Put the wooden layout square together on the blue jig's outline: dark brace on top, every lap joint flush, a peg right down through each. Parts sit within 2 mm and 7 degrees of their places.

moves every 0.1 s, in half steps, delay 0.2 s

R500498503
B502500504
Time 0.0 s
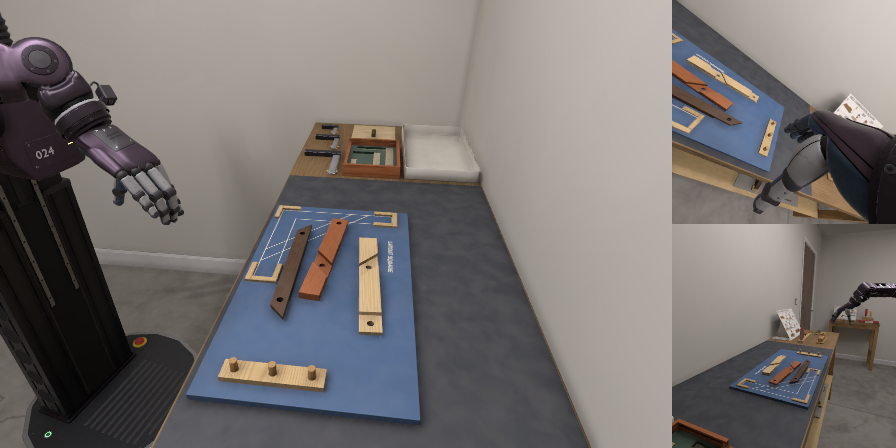C532 R434574378500600500594500467081t513490603i518589604m503590605r489590602l476588586e353529352

B507500514
R500500503 B514500528
B522501542
B528501555
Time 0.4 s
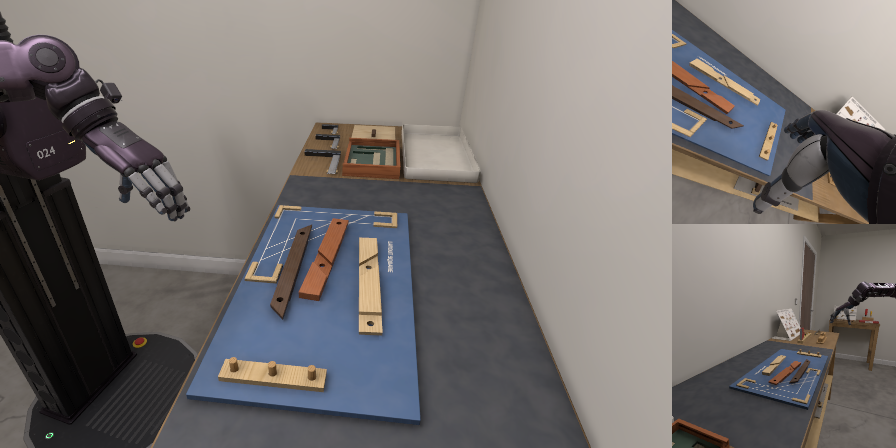C532 R439573382500600500596500470081t513490603i518589604m503590605r489590602l476588586e360529352

B533501565
B536502572
B539503577
B539503577
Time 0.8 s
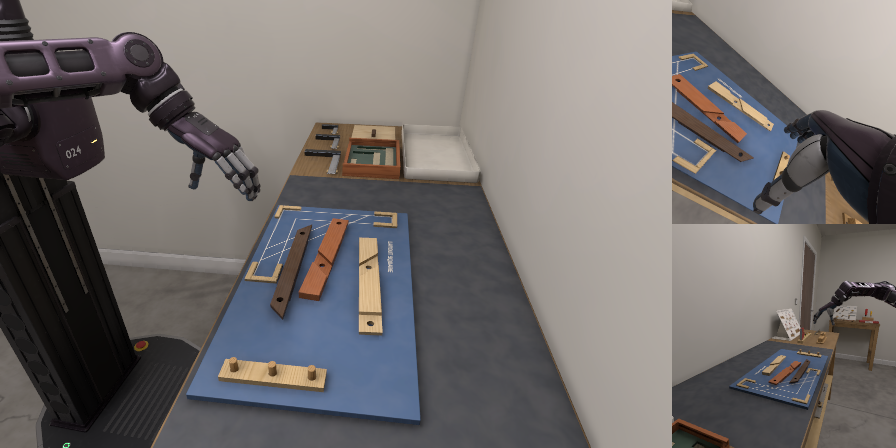C532 R465574400500600501599500488081t513490603i518589604m503590605r489590602l476588586e392529356

B539502577
B536502572
B533502565
B527501554
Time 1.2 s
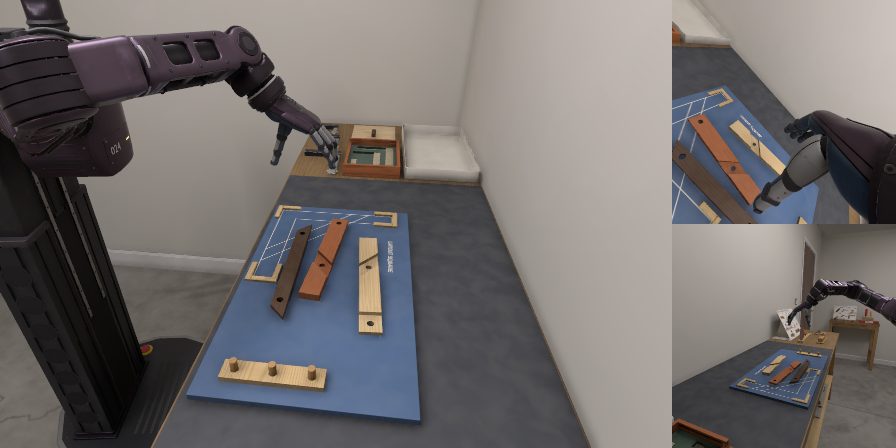C532 R489574424500600500600500508081t513490603i518589604m503590605r489590602l476588586e421529365

B521500542
B515500529
B508500515
hold
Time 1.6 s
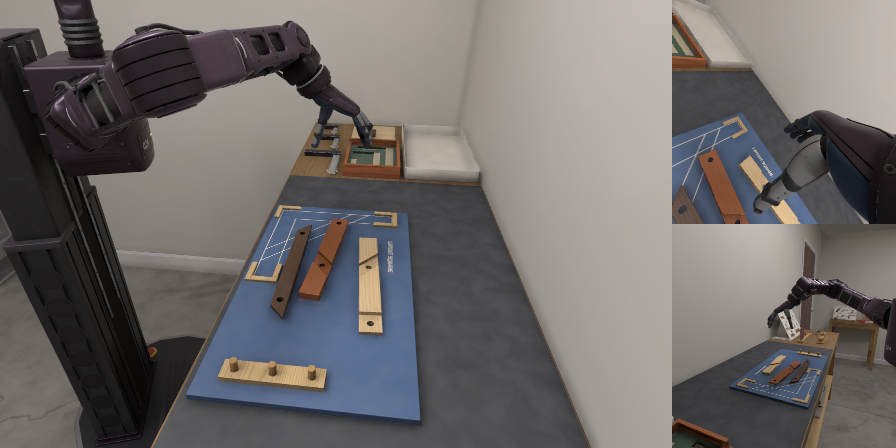C532 R504574446500600500598500522081t513490603i518589604m503590605r489590602l476588586e447529379

hold
hold
hold
hold
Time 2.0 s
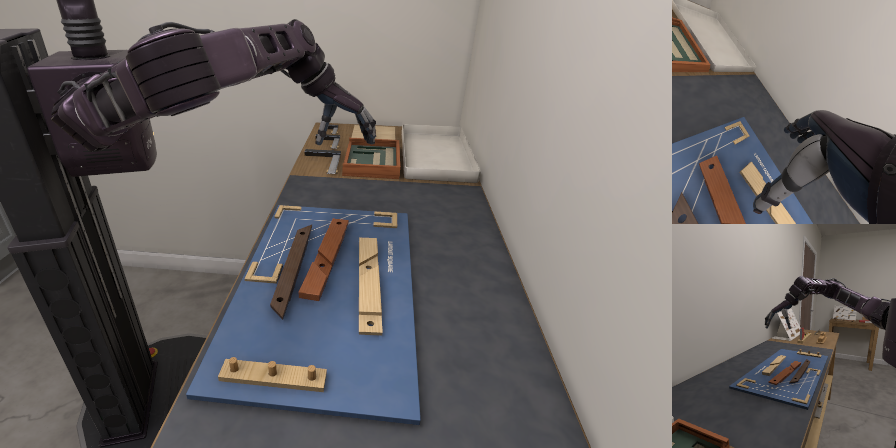C532 R504574448500600500597500524081t513490603i518589604m503590605r489590602l476588586e451529381

hold
hold
hold
R497500503502500501500
R495502509507504504500
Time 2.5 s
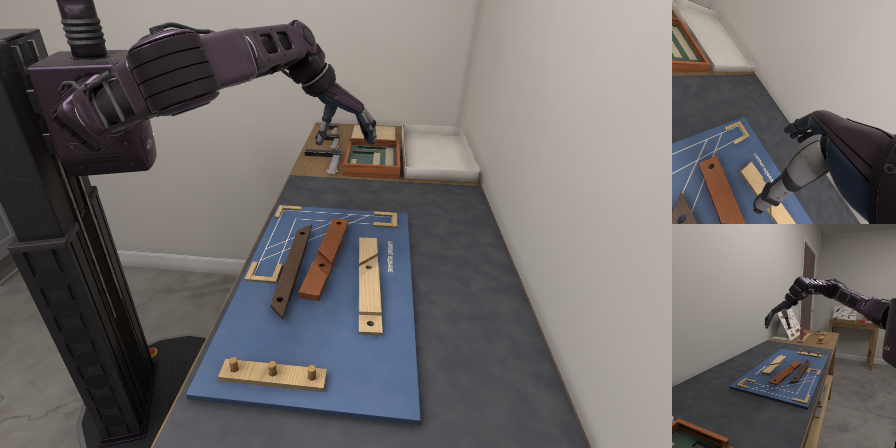C532 R505574448500600500597500524081t513490603i518589604m503590605r489590602l476588586e451529381

R489504517518508510500
R481504529530514517500e498502496
R476502537541520526500e497500495
R473498548551526535500e497502495
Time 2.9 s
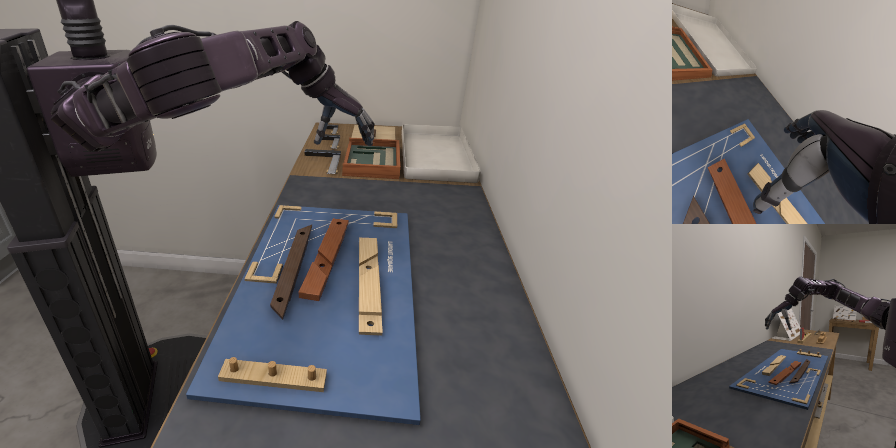C532 R503575450495599509598503520081t513490603i518589604m503590605r489590602l476588586e452530381

R469492555562534545500e496508492
R471480559573542554500e495510490
R477466562579550564500e495510488
R488450558584558574500e496512489
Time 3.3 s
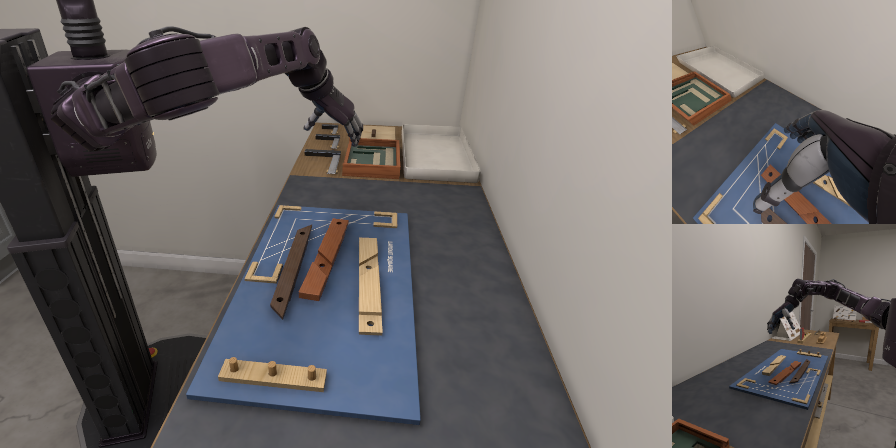C532 R497573462476584548597525505081t513490603i518589604m503590605r489590602l476588586e451531380

R504436551589566583500e495512488
R523424538596574594500e493514486
R545418518600578605500e493514486
R568422494602580615500e495512488
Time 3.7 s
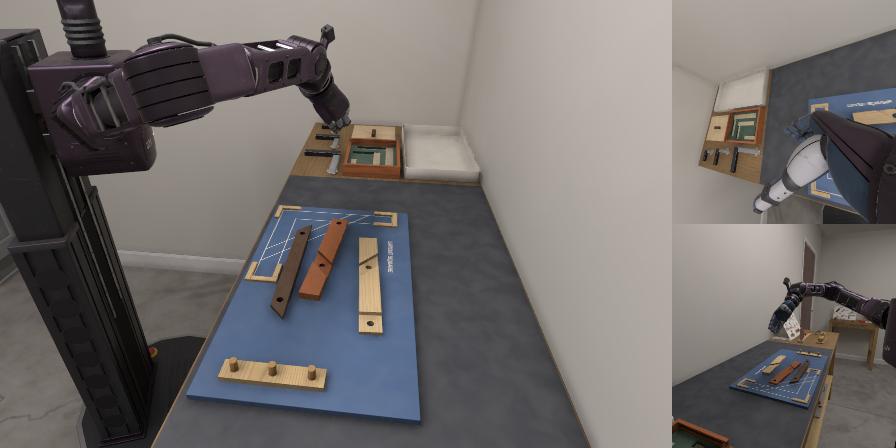C532 R498558475482515597563578500081t513490603i518589604m503590605r489590602l476588586e450533378

R585434467605582620500
R600452441608584626500
R605478416611584626500
R602508398612584624500
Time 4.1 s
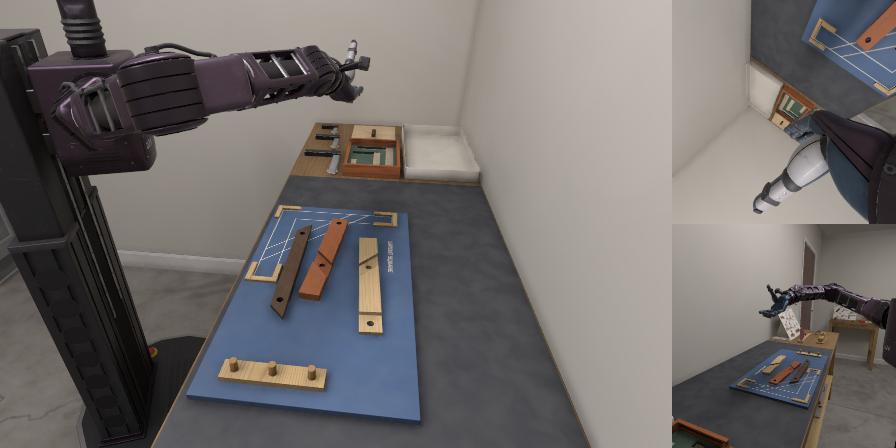C532 R514544471542461582506591540081t513490603i518589604m503590605r489590602l476588586e449535376

R591538386612584621500
R572564380613584617500
R547584383610584609500
R525598387606588600500e492512488
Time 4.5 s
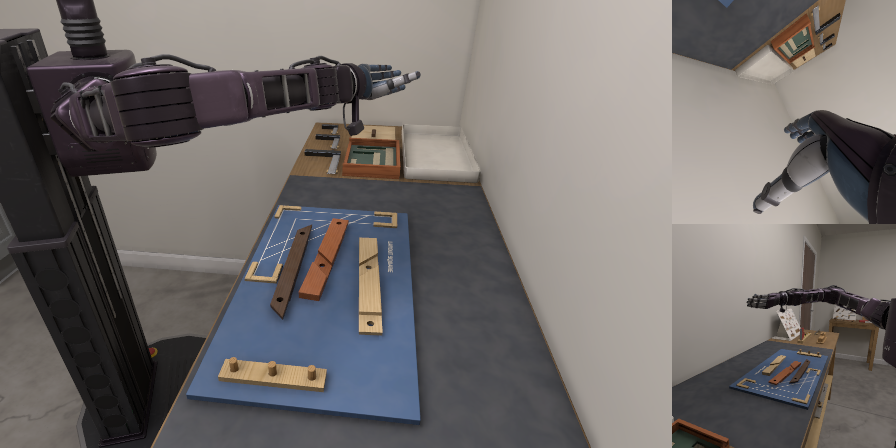C532 R536548447599489511492527596081t513490603i518589604m503590605r489590602l476588586e448537374

R502602399597586593500e492508491
R483598415588584582500e492508491
R467594430577580573500e494508492
R458586444566576564500e495506493
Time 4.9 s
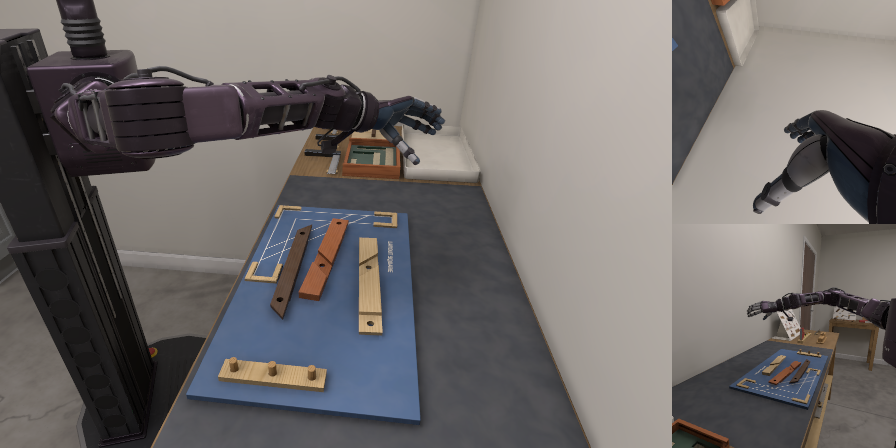C532 R538573421567570474561469573081t513490603i518589604m503590605r489590602l476588586e446541371

R452574457556570558500
R452560470544562550500
R456548478536554541500
R462536483527544533500
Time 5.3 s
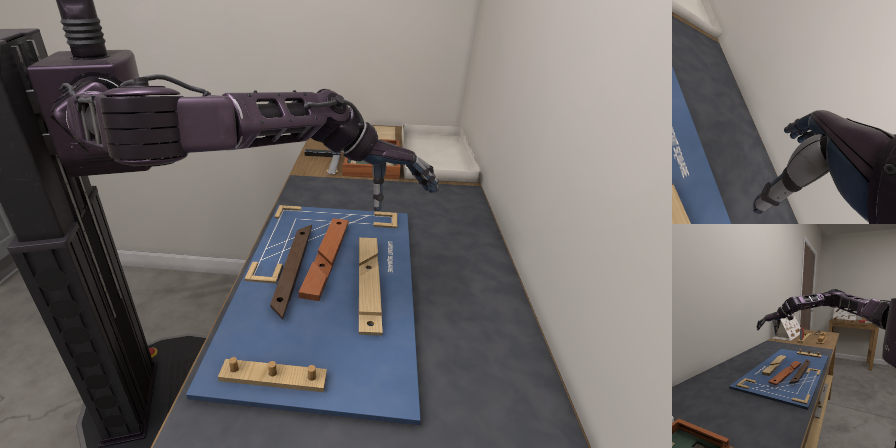C532 R528590411520597487596483521081t513490603i518589604m503590605r489590602l476588586e445542369

R472524490517530523500e498500499
R483512496510518513500e499492502
R490504499505508507500e500498500
R496500502
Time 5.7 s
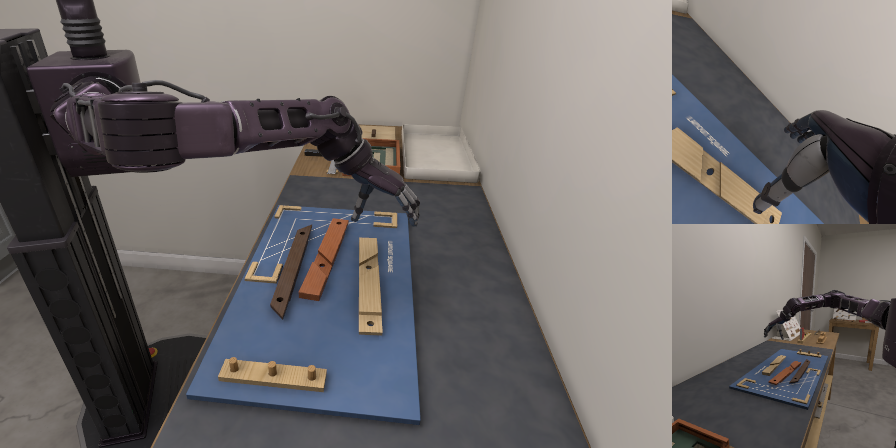C532 R522596409502600499600498497081t513490603i518589604m503590605r489590602l476588586e444543369

hold
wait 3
R497498503
R496498505
hold
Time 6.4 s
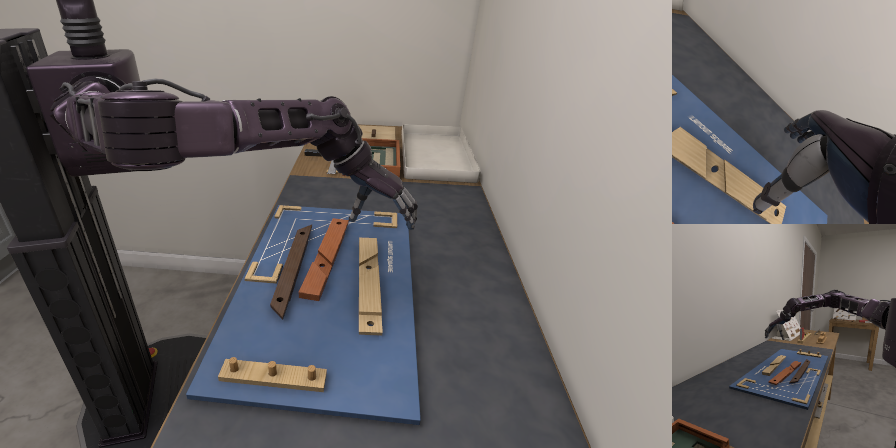C532 R521597409500600500600500495081t513490603i518589604m503590605r489590602l476588586e444543369

hold
hold
R490528502t500508501i500492501m500492500r500492500l500494503
R485560503t500512501i500488501m500488500r500488500l500491504e500530494
R483598501t500513501i500487501m500488500r500488500l500492504
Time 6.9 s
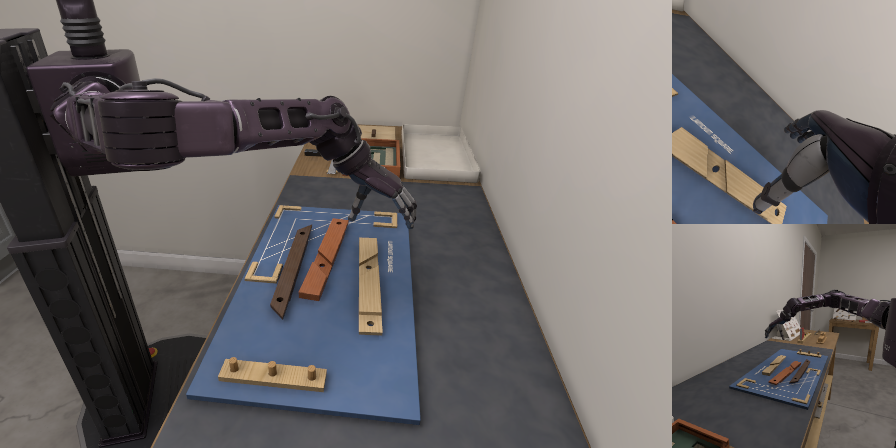C532 R521596409500600500600500495081t513490603i518589604m503590605r489590602l476588586e444543369

R487614502t500506500i500496500m500497500r500494500
R490604502t500510500i500496500m500498500r500494500l501495502e512550502
R495574503t500504500i500497500m500495500l501498501e510536506
R496540502m500495500l500497501e506520502
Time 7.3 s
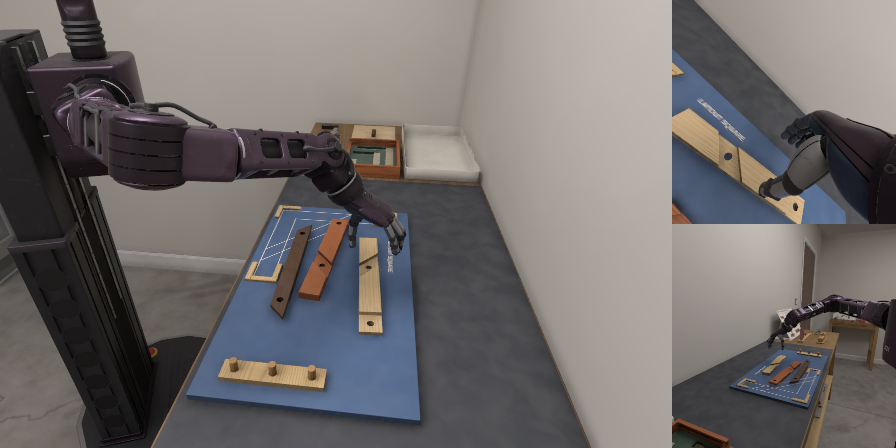C532 R518614409500600500600500495062t513503605i518576606m503578605r490577602l476579590e445550368

Rt500502500i500499500m500499500l500498501
Rt501515499i500493500m500498500
Rt500499500i500501500m500499500
Ri500501500m500498500
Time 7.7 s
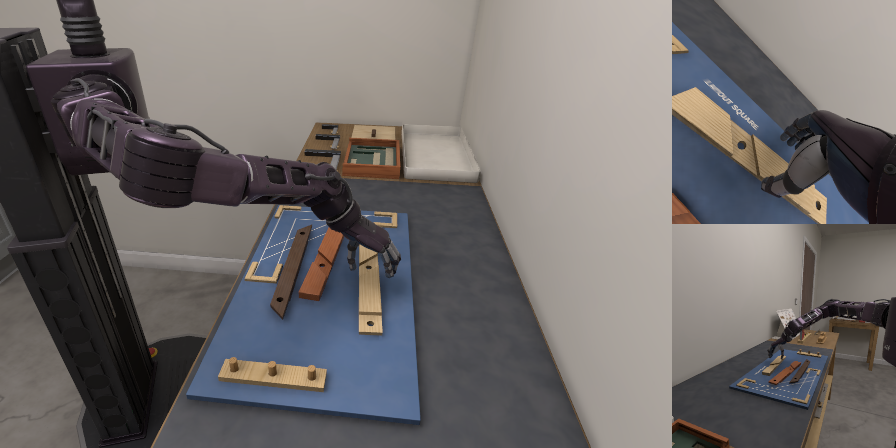C532 R518624410500600500600500495054t513507605i518573606m503574605r490573602l477576592e447555369

hold
hold
hold
hold
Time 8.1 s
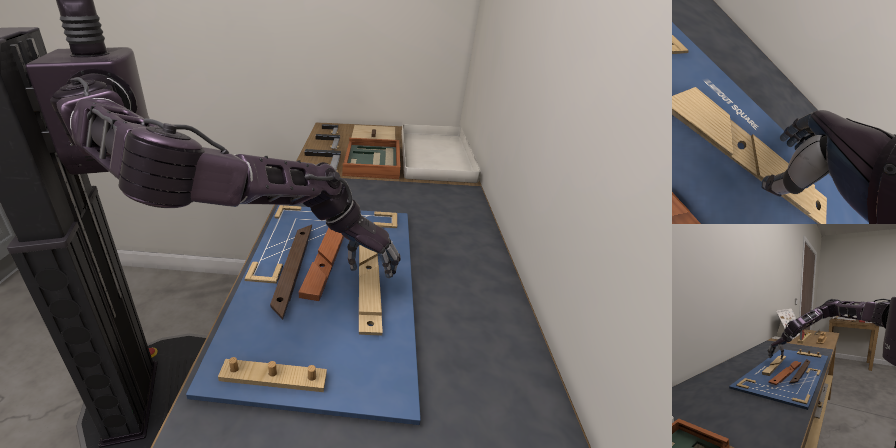C532 R518624410500600500600500495053t513507605i518572606m503572605r490573602l477575592e447555369

R500518500
R498534499498498499500
R498540499
R499534502
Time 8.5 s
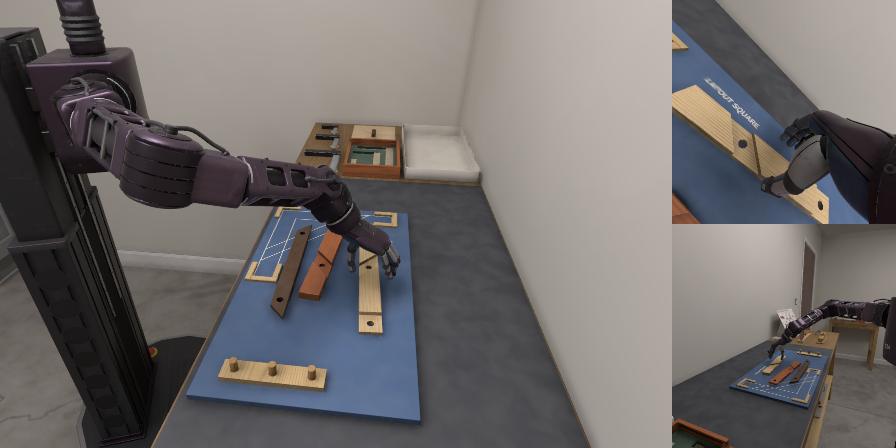C532 R518627409500600500600500496053t513507605i518572606m503572605r490573602l477575592e447556370

R499520502500500500500
hold
hold
Rt500505500i500496500m500494500r500494500l500496500
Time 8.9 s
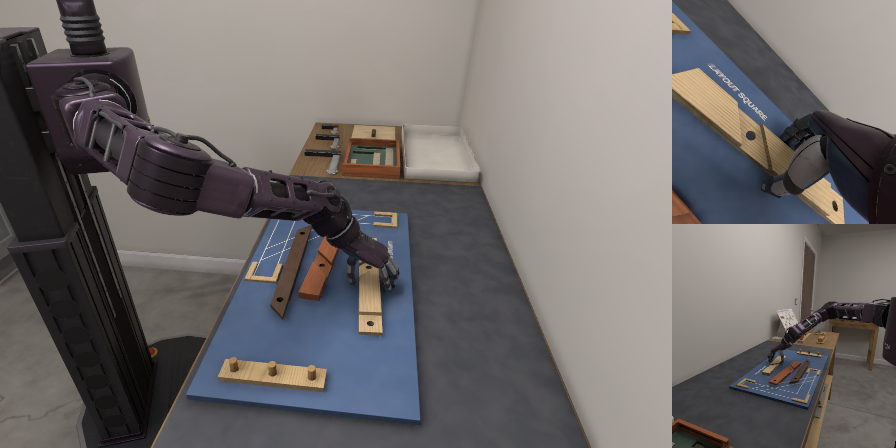C532 R518632409500600500600500496053t513507605i518572606m503572605r490573602l477575592e448558370

R499498502t500511500i500490500m500488500r500488500l500489500
Rt500511500i500489500m500488500r500488500
Rt500511500i500489500m500495500r500493500l500491499
Rt500498500m500500499r500500499l500497500
Rt500509498i500495499m500497499r500498500l500495500
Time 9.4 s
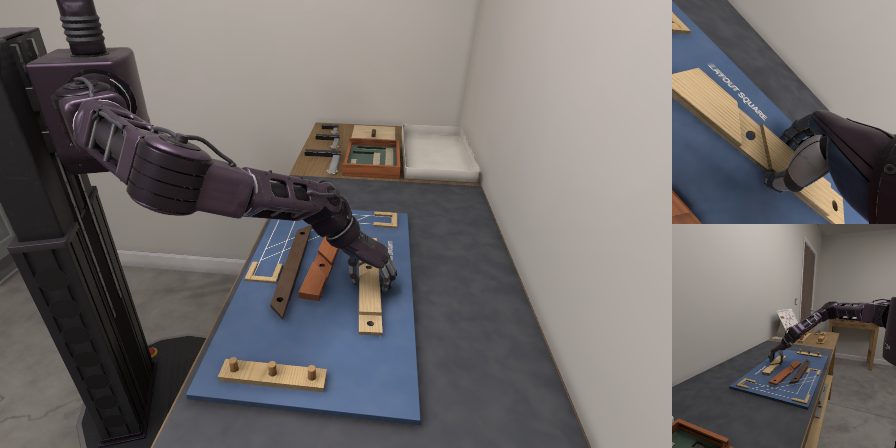C532 R518632409500600500600500496037t513513605i518563606m503563606r489562602l477564592e448558370

Rt501520495i500491497m500494498r500498499
Rt502529492i500487496m500492498r500497500
Rr500496499
Rt502527492i499485496m500491498l500498500
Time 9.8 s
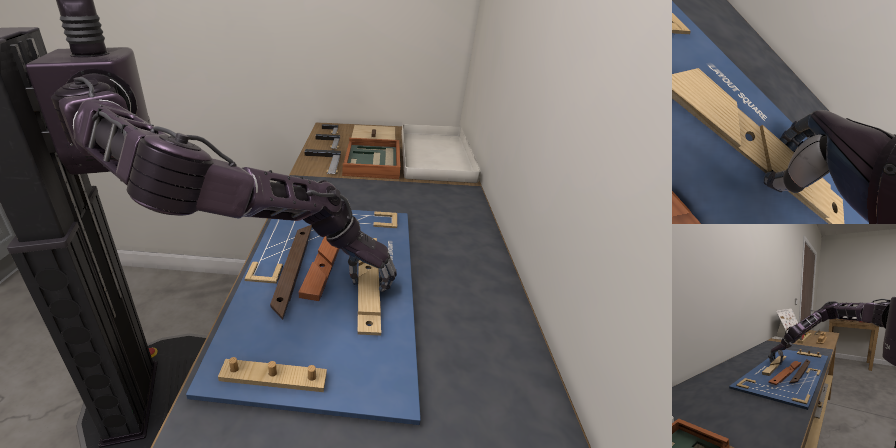C532 R518632409500600500600500496036t513514605i518562606m503562605r489562602l477559592e448558370

hold
Ri499484496
hold
hold
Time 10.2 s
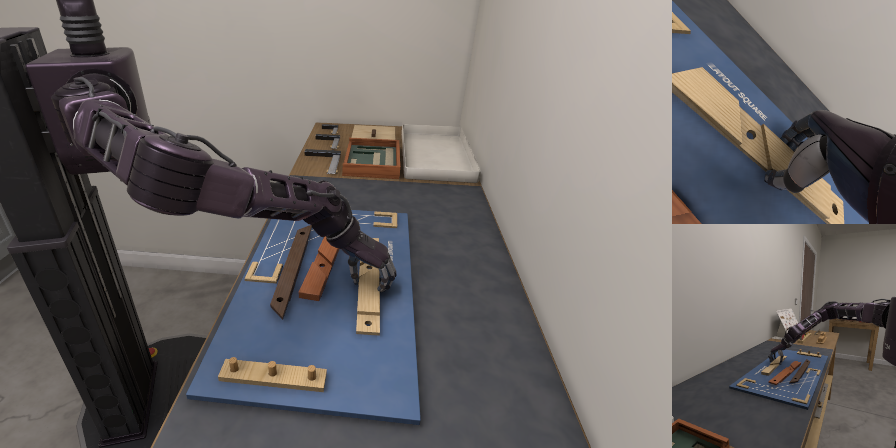C532 R518632409500600500600500496034t513515604i517562605m503562605r489562602l477557592e448558370

R499470502502502501500
R493446505503502500500
R468442520503492500500
R435456537502478501500t500527492
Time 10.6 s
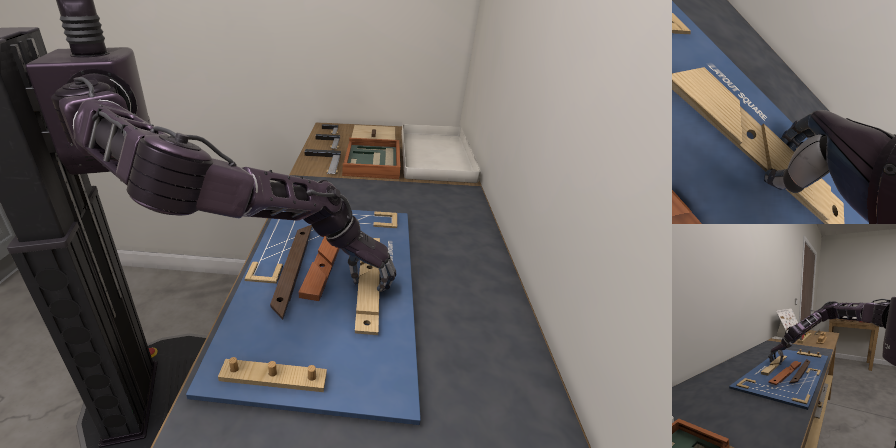C532 R518631409500600500600500496034t514515604i517562605m503562605r489561602l477556592e448557370

R407470555499462502500
R389478566499450502500
R389486569500438503500
R398490565499430504500
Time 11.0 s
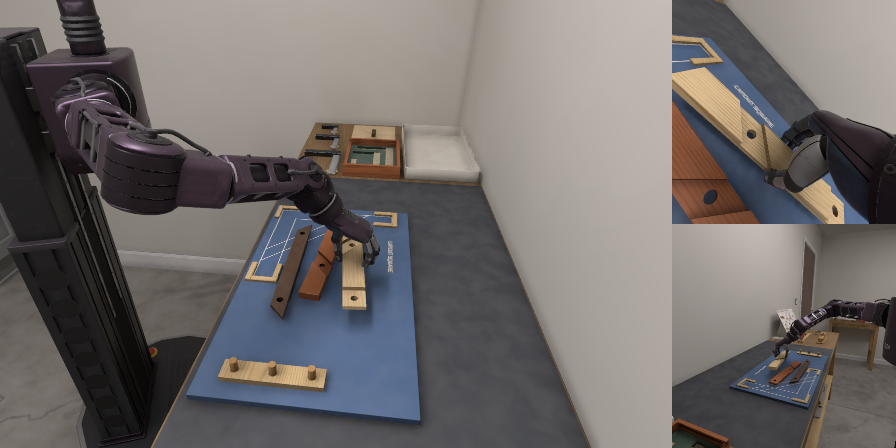C532 R507621416500600501600500509034t514515604i517562605m503562605r489561602l477556592e442555365

R413494560499428504500
R425496552499428504500
R438498545499428504500t499527492m501491497
R447498541499428504500
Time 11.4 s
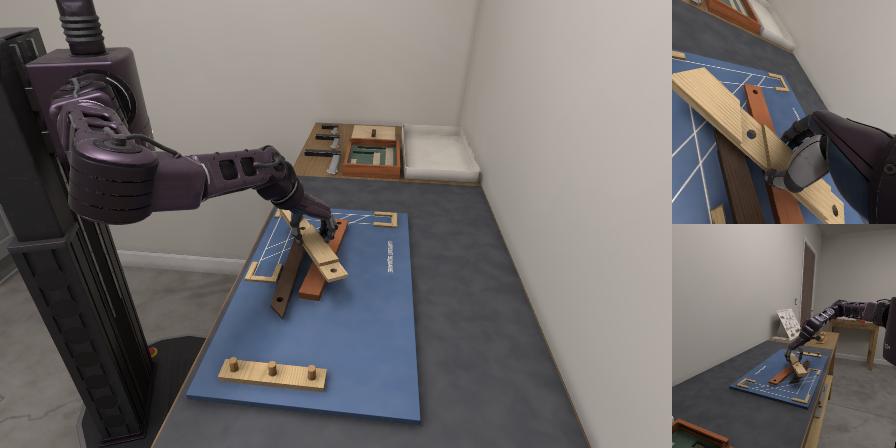C532 R485619430498600499582502557034t514515604i517562605m503562605r489561602l477556592e435555360

R456498539497428503500
R462500536497428503500
R469502531497428503500
R473502529499428502500e535486527
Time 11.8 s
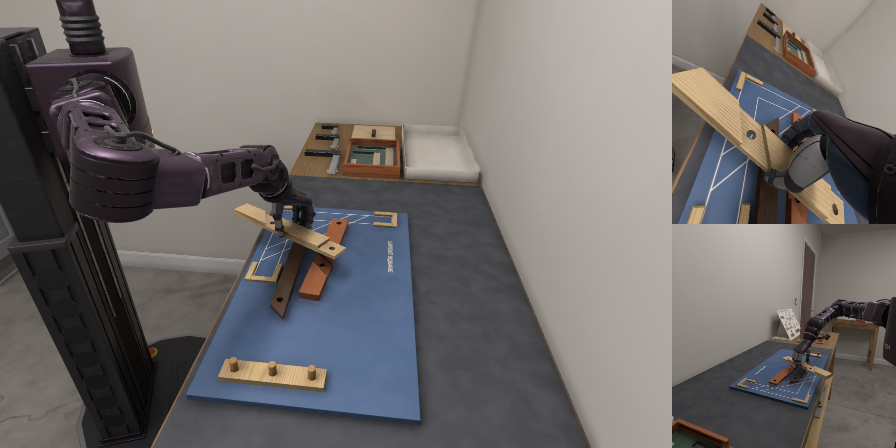C532 R475619437497600495544505590034t513515604i517562605m503562605r489562602l477556592e438554362

R478502526497428500500
R481502523497430500500
R482502521497428500500
R486502520497428500500
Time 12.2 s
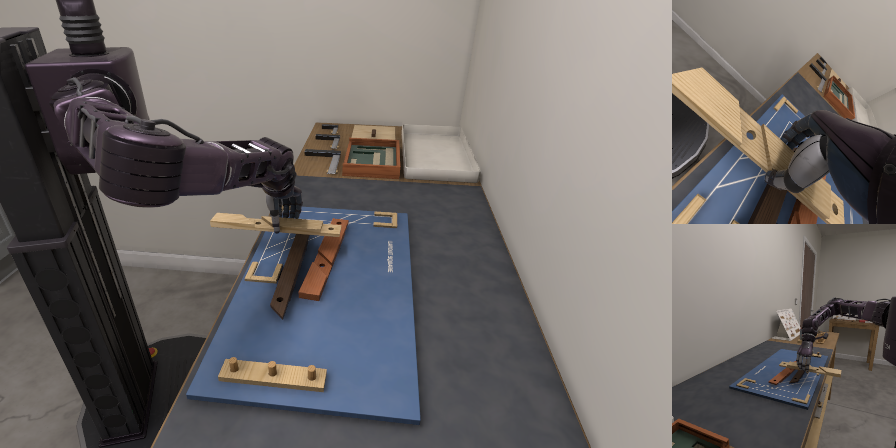C532 R469619442499600492495508600034t513515604i517562605m503562605r489562602l477556592e446553368

R490504518497428497500
R493506515497430497500e539498544
R494506513497430497500e540498549
R497504513497430497500e538494551
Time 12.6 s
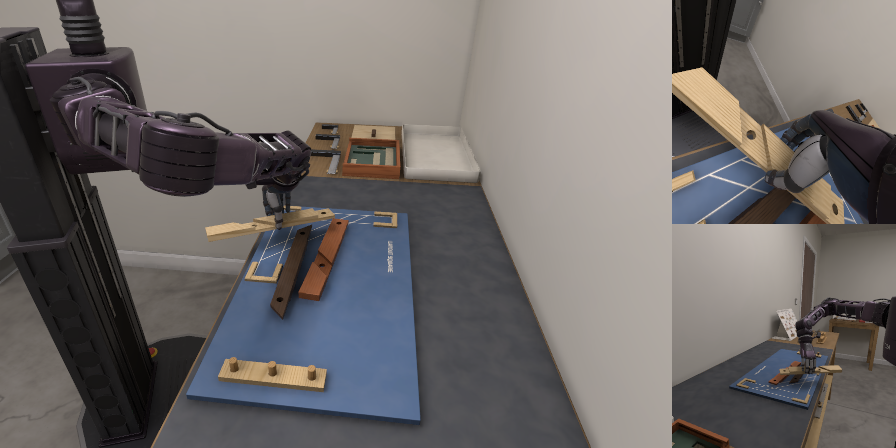C532 R467620446503600491453509588034t513515604i517562605m503562605r489562602l477556592e452553374

R501506511497430497500e535496551
R502508510497430497500e533494551
R502514510497430497500e530498551
R504516508500436497500e527488554
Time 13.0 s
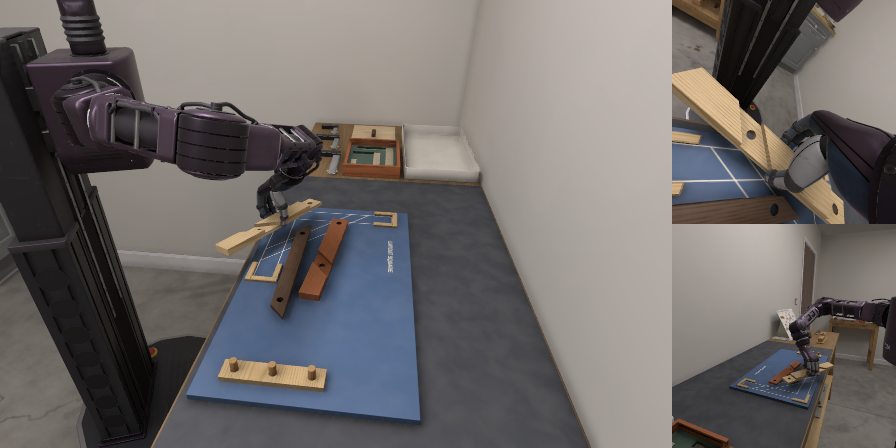C532 R467621448509599493417511554034t513515604i517562605m503562605r489562602l477556592e460552385

R503524505500454497500e521486544
R500528503498474499500e514496530
R497520500
hold
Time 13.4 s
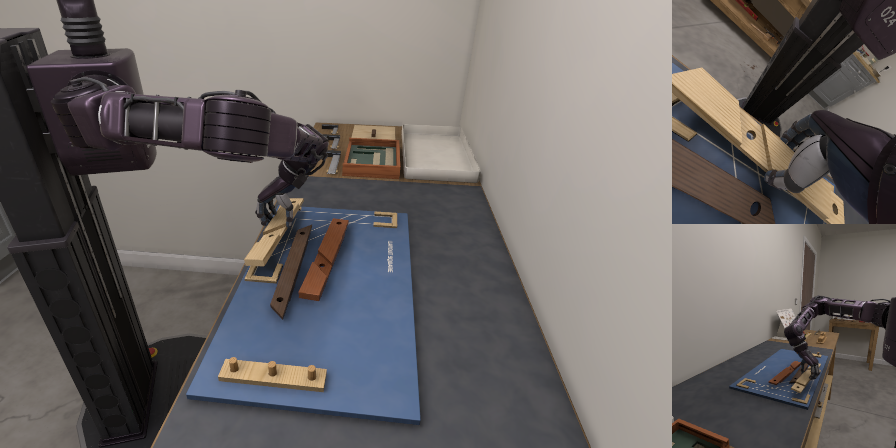C532 R468625449513599497402513514034t513515604i517562605m503562605r489562602l477556592e466551395

R499500502
hold
hold
hold
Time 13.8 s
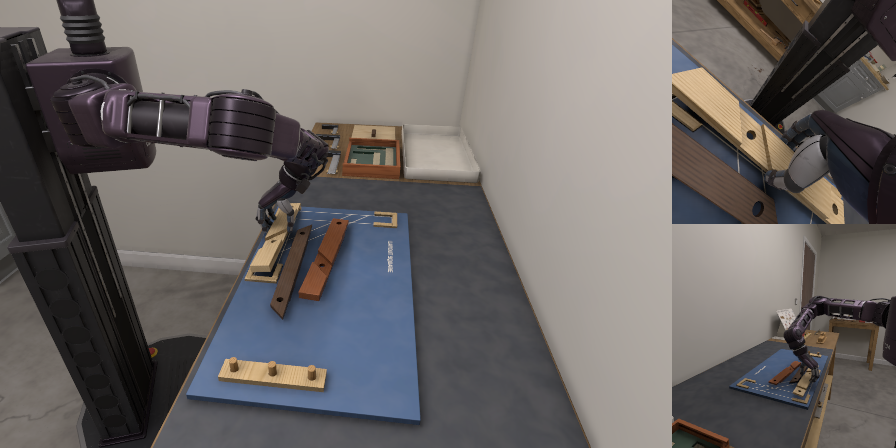C532 R468628449513599497401513510034t513515604i517562605m503562605r489562602l477556592e466551397

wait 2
R499502502501496498500
R497506503501494498500
R497508503500494500500
R497508503
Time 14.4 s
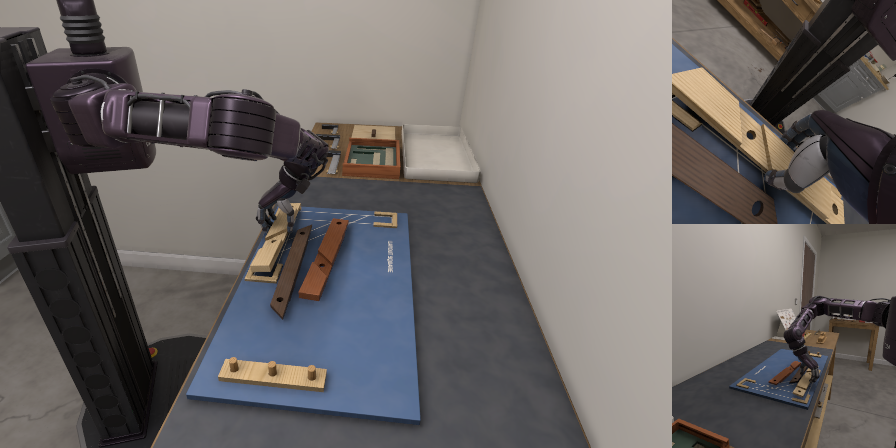C532 R469628449513599497401513509034t513515604i517562605m503562605r489562602l477556592e466552397

R499506504
hold
R497502503t499527492m500490497r501496499
R496502502503500500500
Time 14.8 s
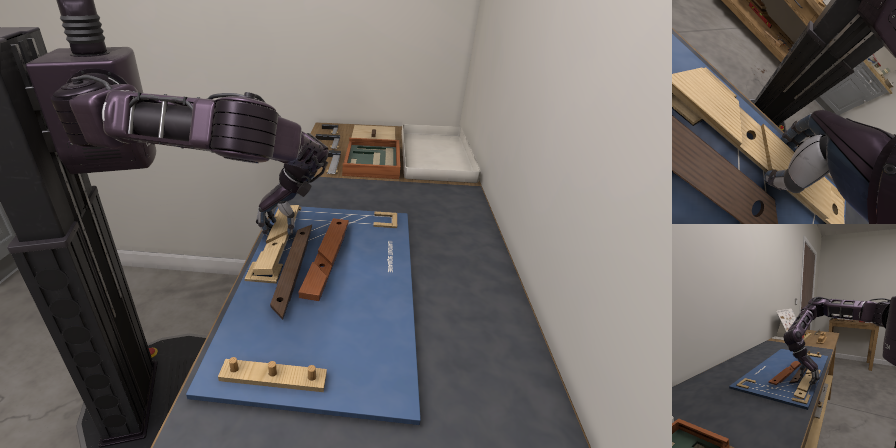C532 R469630450513599498401513507034t513515604i517562605m503562605r489562602l477556592e467553398

R495502503
R493500502
R492500504i500485496
R493500502
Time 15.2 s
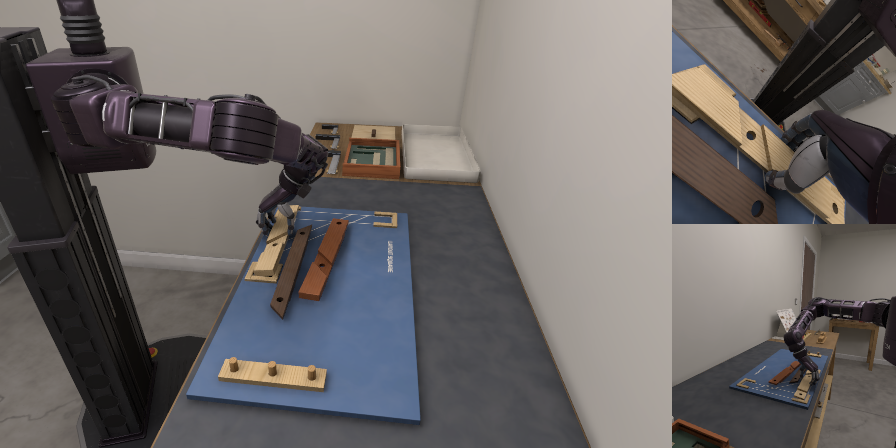C532 R468631450513599499401513507034t512515604i517562605m503562605r490562602l477557592e467553398

R496502502499500507500
R500502500500500516500
R502504501500500518500
R502504501503500515500
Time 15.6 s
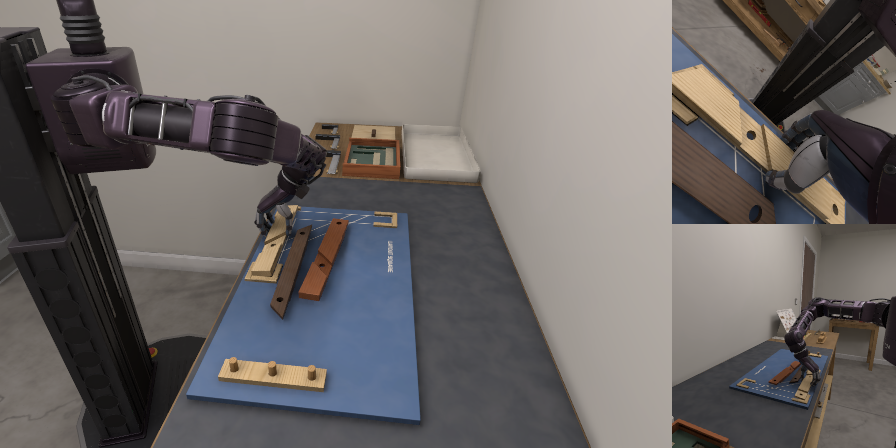C532 R467631450511599499401511507034t512515604i517562605m503562605r490561602l477556592e467554398

R500504503502500510500
hold
hold
hold
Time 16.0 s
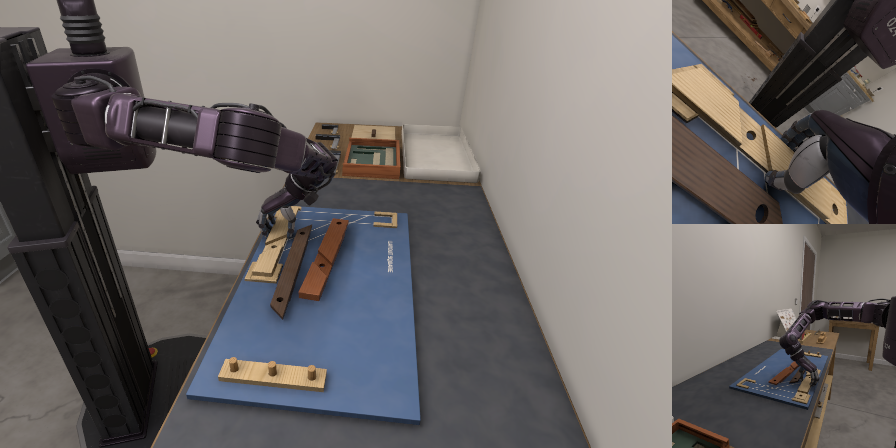C532 R468632450500600500400500507034t512515604i517562605m503561605r490561602l477556592e467557399

hold
Rt500514498i500493499m500495499r500498500
R499496502t499500500i500499500m500499500r500499500
Rt500498500i500502500m500502500r500502500l500502500
Rt500497500i500504500m500504500r500505500l500505500
Rt500494500i500508500m500508500r500508500l500514500
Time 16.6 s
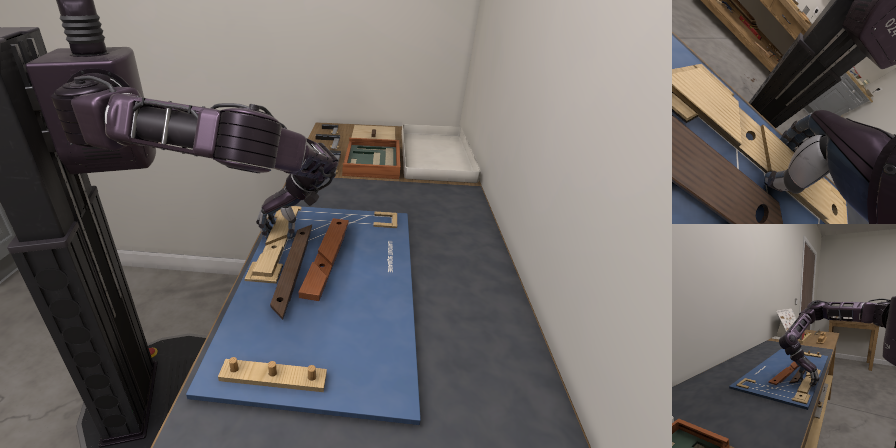C532 R468632450500600500400500507037t512512605i517562605m503562605r490561602l477556592e468557399

Rt500496500i500506500m500506500r500506500l500511500
Rt500498500i500503500
R496486502t500501500l500503500e501486498
R496462502
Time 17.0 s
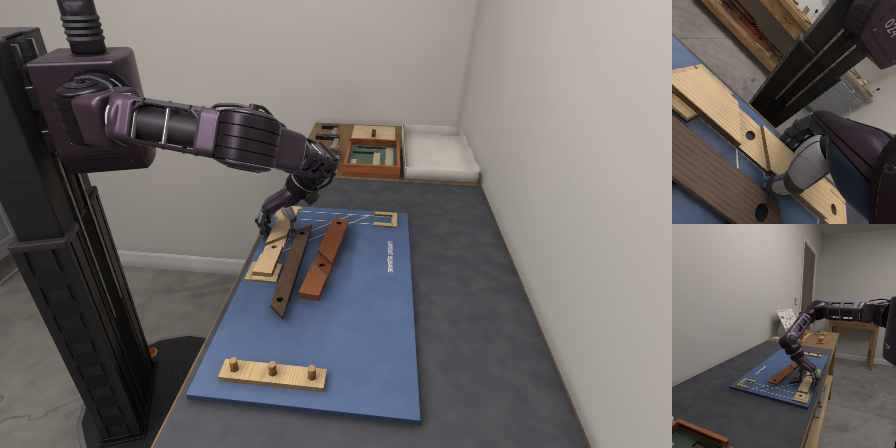C532 R468632450500600500400500507049t512508605i517569605m503569605r490569602l477569592e468557399

R501450498500510500500e493450489
R508456496500530500500m501500500
R514468493500550500500t500501500
R518478489500564500500
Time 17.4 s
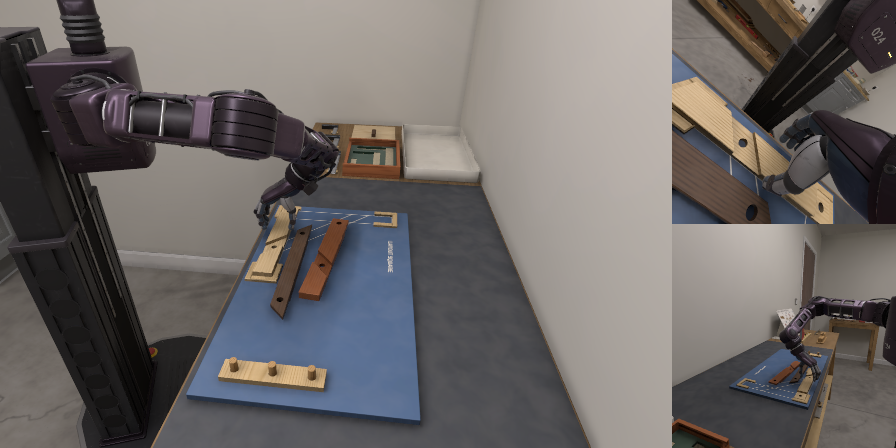C532 R468625450500600500401500512048t512509605i517569605m503569605r490569602l477571592e467552398

R519484487500568500500t500497500i500503500m500503500r500503500l500503500
R520488488500570500500t500497500
R519490490500570500500
R519492490500572500500e463508445
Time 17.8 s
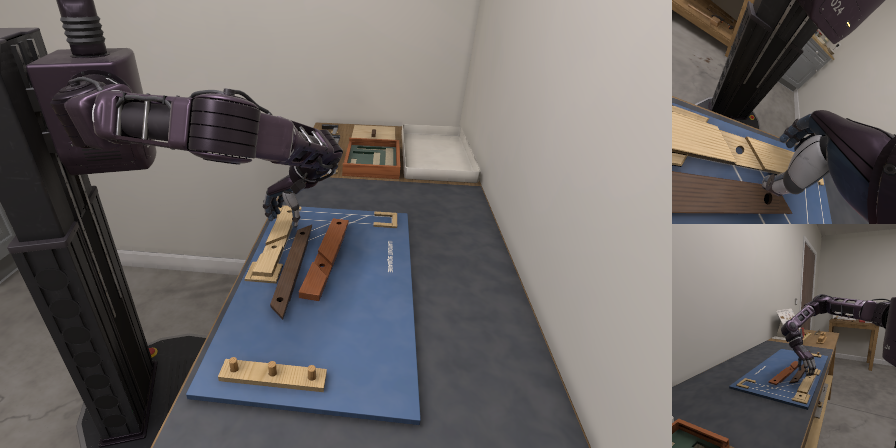C532 R473620447500600500419500559052t512507605i517571605m504571605r490571602l476574592e461549386

R520494488500572500500
R520496488500572500500l500501500
R520496488500570500500
R519496490500570500500
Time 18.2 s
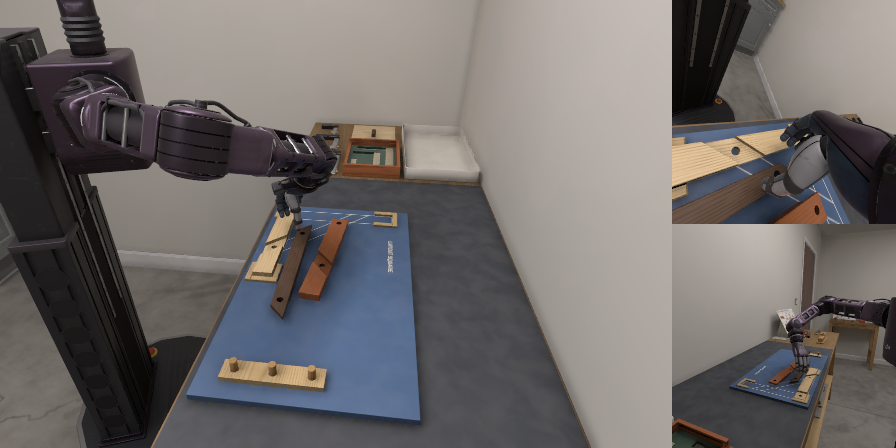C532 R477619445500600500452500588053t512507605i517572605m504572605r490572602l477574592e455550378

R519496490500572500500e466502466
R519496490501572498500e464510465
R519498490501570498500e469514471
R520500488500570500500e474510475
